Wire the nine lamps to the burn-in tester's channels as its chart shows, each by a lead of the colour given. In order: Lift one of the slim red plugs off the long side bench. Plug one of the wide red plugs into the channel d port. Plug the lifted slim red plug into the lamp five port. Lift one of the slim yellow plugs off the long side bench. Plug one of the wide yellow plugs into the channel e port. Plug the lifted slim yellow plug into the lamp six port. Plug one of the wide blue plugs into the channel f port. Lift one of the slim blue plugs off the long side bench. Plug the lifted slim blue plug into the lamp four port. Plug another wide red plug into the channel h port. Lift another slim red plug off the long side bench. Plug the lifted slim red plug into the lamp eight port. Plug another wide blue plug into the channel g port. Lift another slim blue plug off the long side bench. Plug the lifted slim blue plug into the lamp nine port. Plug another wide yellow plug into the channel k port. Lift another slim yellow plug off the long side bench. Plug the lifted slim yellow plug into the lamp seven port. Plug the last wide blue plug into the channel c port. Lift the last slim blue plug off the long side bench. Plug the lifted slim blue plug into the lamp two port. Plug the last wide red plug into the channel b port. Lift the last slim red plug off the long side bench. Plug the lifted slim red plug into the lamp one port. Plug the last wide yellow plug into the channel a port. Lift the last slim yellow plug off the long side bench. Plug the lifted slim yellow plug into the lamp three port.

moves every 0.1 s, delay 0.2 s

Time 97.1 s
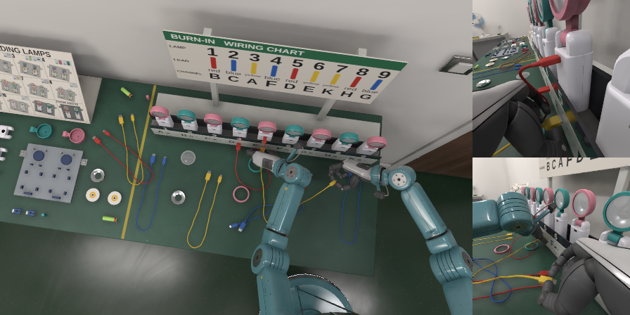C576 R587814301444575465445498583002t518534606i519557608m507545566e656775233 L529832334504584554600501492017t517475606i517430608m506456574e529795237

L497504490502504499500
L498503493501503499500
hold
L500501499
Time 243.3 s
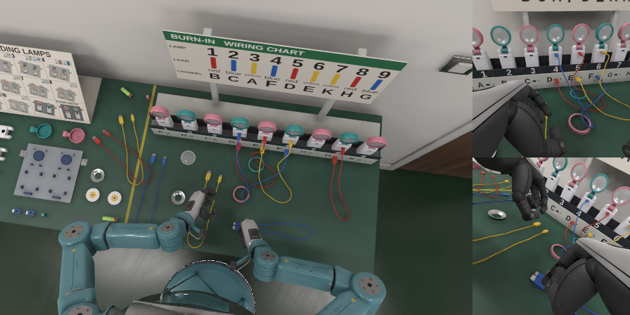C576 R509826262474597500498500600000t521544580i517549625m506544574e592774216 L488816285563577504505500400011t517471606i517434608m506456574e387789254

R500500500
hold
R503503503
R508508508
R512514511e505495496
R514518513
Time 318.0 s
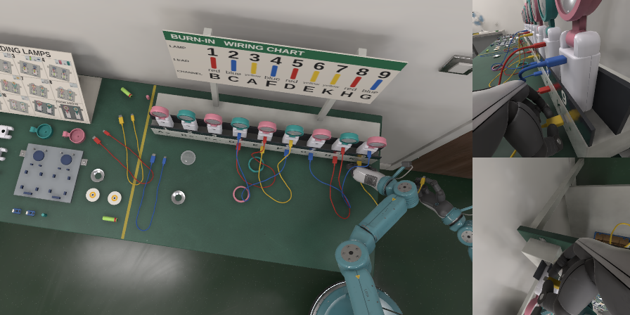C576 R659806303451456575460588525002t518534606i518557608m507544567e717807193 L616831320507584554599499488004t515466606i518440609m506455563e589783238

hold
hold
hold
hold
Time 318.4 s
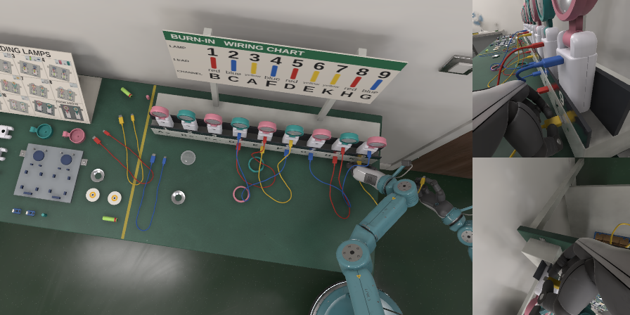C576 R659807303451456575460588525002t518534606i518557608m507544567e717807193 L616831321507584554599499488004t515466606i518440609m506455563e590782238

hold
hold
hold
hold
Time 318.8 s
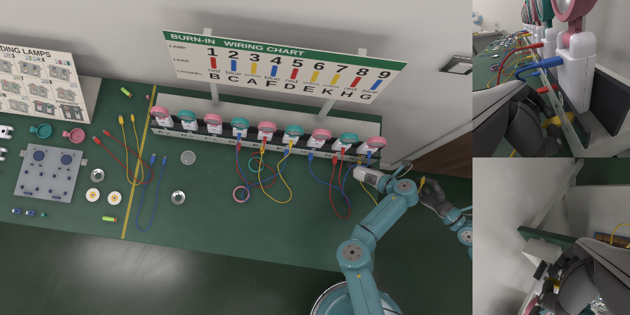C576 R659807303451456575460588525002t518534606i518557608m507544567e717807193 L616831321508584554599499488004t515466606i518440609m506455563e590782238

hold
hold
hold
hold
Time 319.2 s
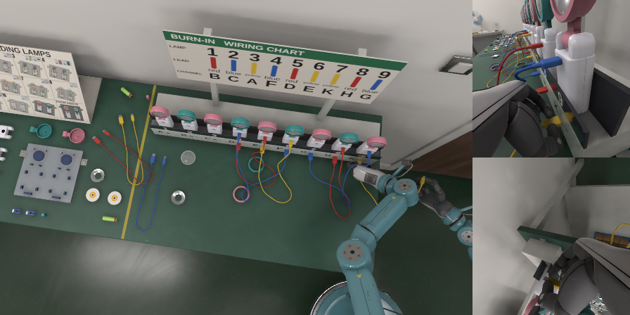C576 R659807303451456575460588525002t518534606i518557608m507544567e717807193 L616831321508584554599499488004t516466606i518440609m506455563e590782239

hold
hold
L501500500
L500501499
Lt503486493i503514490m500501503
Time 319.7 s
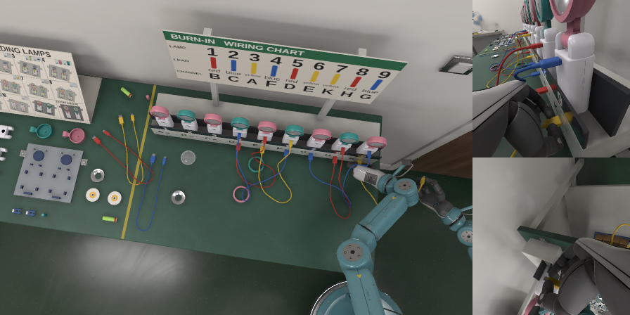C576 R659807303451456575460588525002t518534606i518557608m507544567e717807193 L616831321508584554599499488004t516466606i518441609m506455563e590782239

Lt501499498i500501496m500502507
Lt501507501i499492498m500501506
Lt500509500i499490499m500501508
Lt500509501i499490501m500500506
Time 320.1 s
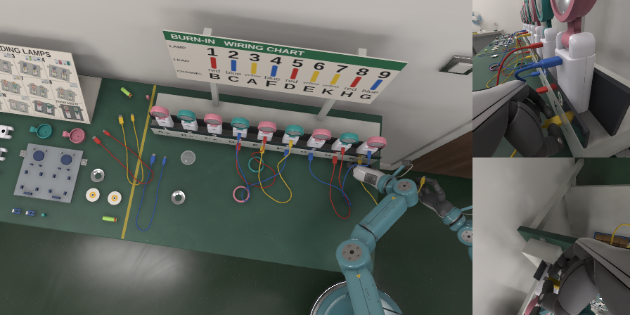C576 R660807303451456575460588525002t518534606i518557608m507544567e717807193 L616831321508584554599499487004t517467606i518440608m506457567e590783238

Lt500504500i499496501
Lt500501500i500500501
Lt500499500i500501500
L499500497
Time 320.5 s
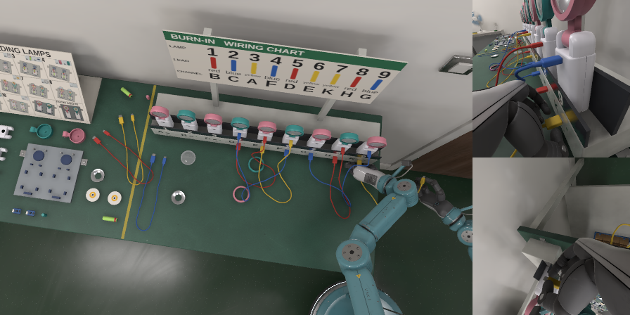C576 R659807303451456575460588525002t518534606i518557608m507544567e717807193 L616831321508584554599499487017t517476606i517430608m506457574e590783238

L499502495
L498503492501501501500e491502498
L497504490501502501500e488502497
L497503491
L498503493500501500500
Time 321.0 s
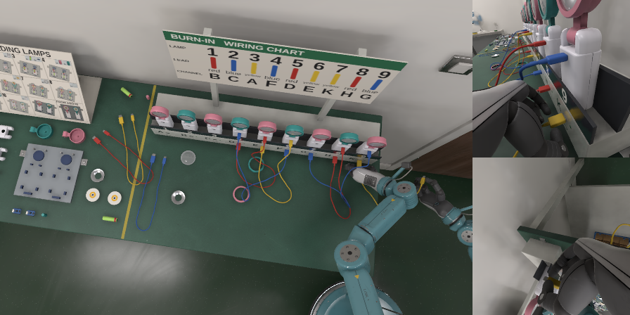C576 R660807303451456575460588525002t518534606i518557608m507544567e717807193 L615832318508583555599500486016t517475606i517431608m506457574e586783237

hold
hold
hold
L501499501
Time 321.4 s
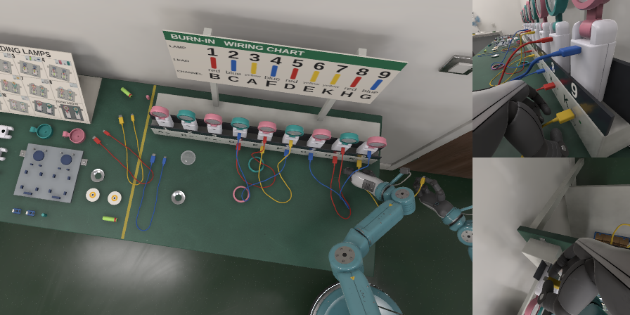C576 R659807303451456575460588525002t518534606i518557608m507544567e717807193 L615833316509583555599500485016t517475606i517431608m506457574e584784236

Lt500498500i500503500
Lt501496500i501505500
L501500500500501500500i501505500
Lt501497500i501505500
L500500500t500498500i500505500
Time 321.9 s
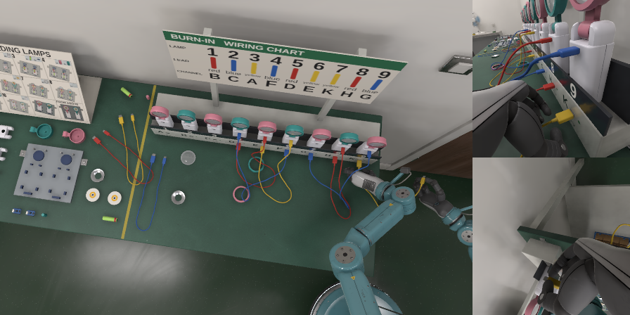C576 R660807303451456575460588525002t518534606i518557608m507544567e717807193 L615833316509583555599500485013t517473606i517433608m506457574e585784237

Lt500498500i500505500
Lt500498500i501505500
Lt500497500i501505500
Lt500496500i501505500
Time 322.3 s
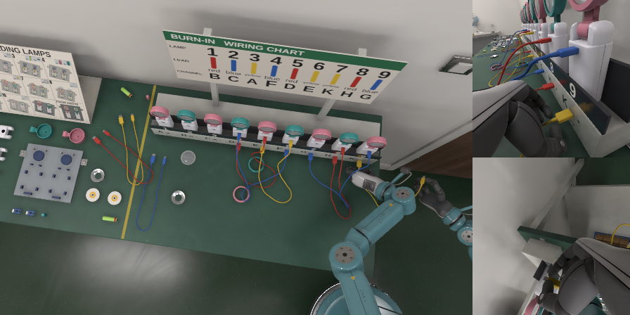C576 R659807303451456575460588525002t518534606i518557608m507544567e717807193 L615833316509583555599500484006t518469606i518440608m506457574e584784237

Lt500496500i500505500
Lt500496500i500505500
Lt500497500i500501500
Lt500497500
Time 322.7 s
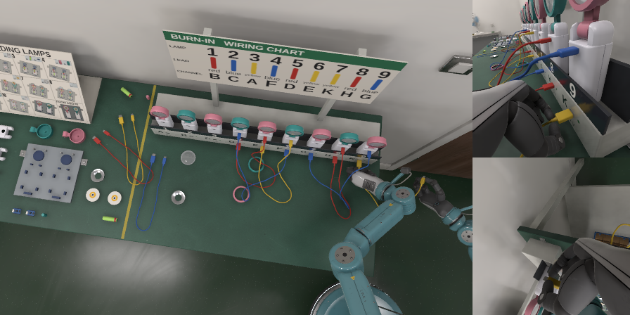C576 R659807303451456575460588525002t518534606i518557608m507544567e717807193 L615833316509583555599500484000t518465607i519446608m506457574e584784237

Lt500498498i501504498
Lt501494496i502509495m500500497
Lt501494496i502509495
Lt501493496i501509495m500500497
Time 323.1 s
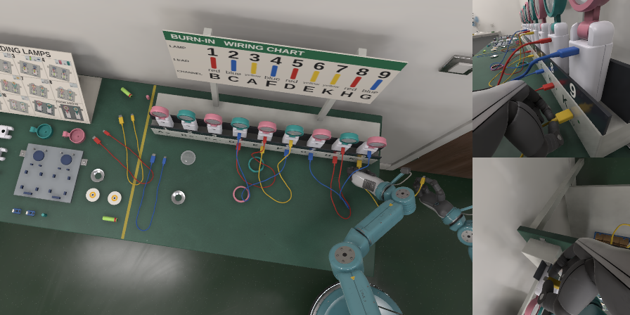C576 R659807303451456575460588525002t518534606i518557608m507544567e717807193 L615833316509583555599500484000t518463607i519446608m507457574e584784237

L501499502t500492496i499509495m500500497
Lt500491495i499510494m500500497
L500499502t501492496i502509495m500500497
L500499503t501491495i502510494m500500497
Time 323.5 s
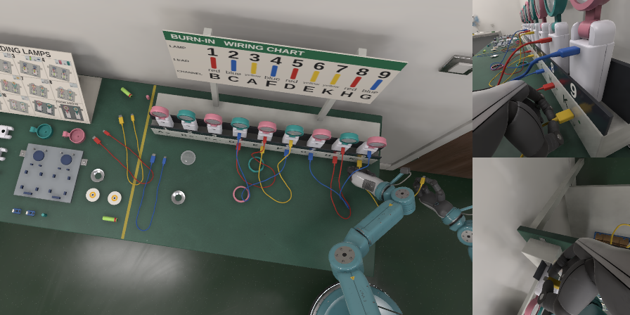C576 R659807303451456575460588525002t518534606i518557608m507544567e717807193 L615833316509583555599500484000t518463605i519449608m507457570e584784237

L501499504t501489495i502511493m500500497
L501499505t502488494i503512492m500500497
Lm500500497
Lm500499498
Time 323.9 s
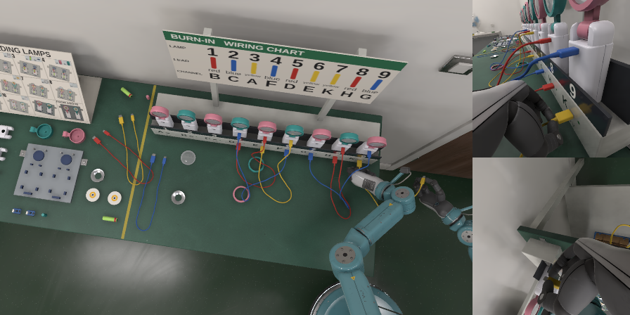C576 R659807303451456575460588525002t518534606i518557608m507544567e717807193 L615833317509583555599500484000t518462605i519449607m507456566e585784237

Lm500499498
hold
L501500503501500500500
L501502503505500499500
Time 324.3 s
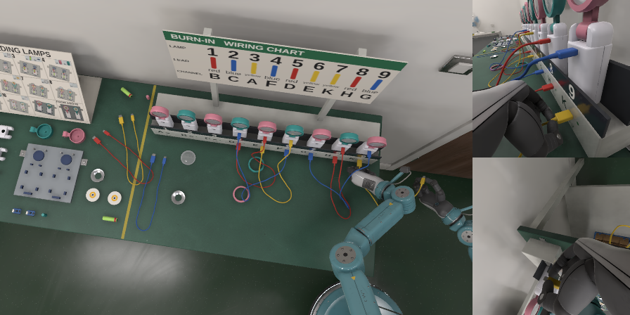C576 R659807303451456575460588525002t518534606i518557608m507544567e717807193 L615833317509583555599500484000t518462605i519449607m507455563e585784237

L501503503508501499500
hold
hold
hold
